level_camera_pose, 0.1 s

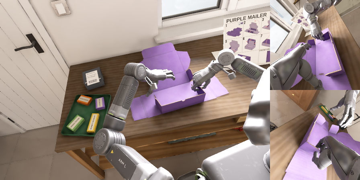R 259 739 591, -1 100 0, -99 -1 -17, 0, tips 17 42 104, 19 56 107, 7 45 63, -10 43 56, -22 42 51. L 45 651 556, 7 100 5, -84 8 -53, 96, tips 15 37 106, 21 -130 107, 4 -130 108, -13 -131 104, -30 -124 85. Base. Camera 770, -11 75 65, 99 14 0
R565685398499600500401499483000t500500500i500500500m500500500r500500500l500500500 L511663389507600505416508447096t500500500i500500500m500500500r500500500l500500500 B500500500

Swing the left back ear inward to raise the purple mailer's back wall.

R565686397500600500401500483000t505517488i504483488m500499501r500500499 L503660388512599507415514450096l500499499
